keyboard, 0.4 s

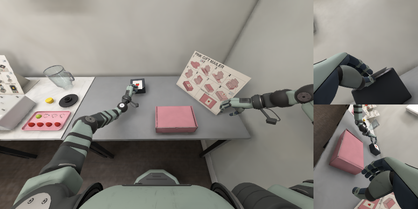R 369 461 305, -12 99 6, -88 -14 45, 35, tips 13 15 104, 18 63 105, 4 64 105, -10 64 102. L -157 567 601, 40 48 78, 8 83 -55, 3, tips 13 -31 105, 18 -47 105, 4 -46 106, -11 -50 102. Base. Head 0 52. Camera 1452, 0 79 61, 100 0 0

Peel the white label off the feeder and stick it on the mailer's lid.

L> r2 w1 x3 thumb 2 -20 -10 index -1 11 -6 middle 0 6 -4 ring 0 8 0
